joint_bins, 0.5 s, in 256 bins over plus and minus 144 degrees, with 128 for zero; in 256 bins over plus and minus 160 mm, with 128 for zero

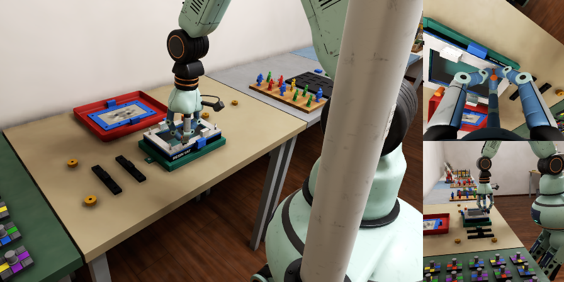R joints -6 21 124 1 27 -83, 374 47 77, -1 2 -100, 4 100 2, 7, tips 0 -10 146, 10 6 146, -12 6 146. Torso joints 268. Base. Camera -133 478 509, 57 -61 -55, -69 -72 8

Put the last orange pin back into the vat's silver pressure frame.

128 128 128 128 128 128 23 128 128 128 128 128 128 128 128 128 128 128 128 128
